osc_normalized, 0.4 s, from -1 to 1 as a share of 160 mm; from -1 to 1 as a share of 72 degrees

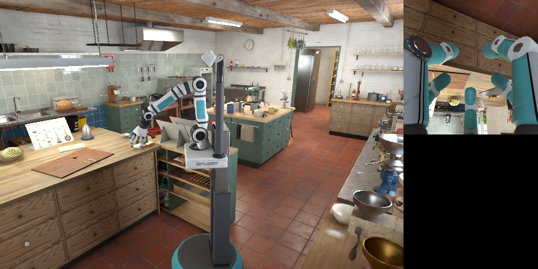R 513 1 359, 40 -14 -91, 88 32 34, 60, tips 0 -38 146, 36 -12 146, 22 30 147, -23 31 147, -36 -11 146. Base. Camera 196 1793 975, -8 -95 -30, -100 9 0

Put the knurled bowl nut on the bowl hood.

[0.001, -0.001, 0.000, 0.000, 0.000, 0.000, 0.24, 0.000, 0.000, 0.000, 0.000, 0.000, 0.000, 0.000, 0.000, 0.000, 0.000, 0.000, 0.000, 0.000, 0.000, 0.000, 0.667, 0.043, -0.068]
